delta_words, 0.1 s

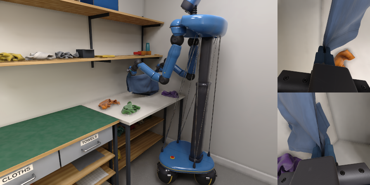R 203 291 2064, -56 70 44, -45 -71 54, 9. L -110 293 1801, -46 71 54, 45 71 -54, 4. Base. Camera 1383, 0 25 97, 100 -1 0

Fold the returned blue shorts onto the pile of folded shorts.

R left 2 down 16 away 2 cw 1 tipright 1 close 1 L left 2 down 16 away 3 tipaway 0 close 4
